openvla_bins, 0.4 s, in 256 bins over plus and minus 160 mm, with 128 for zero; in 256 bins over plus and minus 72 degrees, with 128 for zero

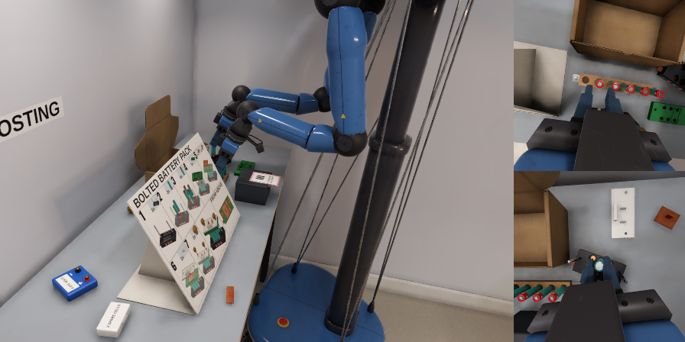R -171 -118 1472, -51 77 39, 3 -44 90, 17. L -127 -10 1229, -46 76 46, 19 -42 89, 26. Base. Camera 652, 10 -89 -44

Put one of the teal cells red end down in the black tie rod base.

126 135 132 128 128 128 33 128 128 128 128 128 128 71 128 128 128
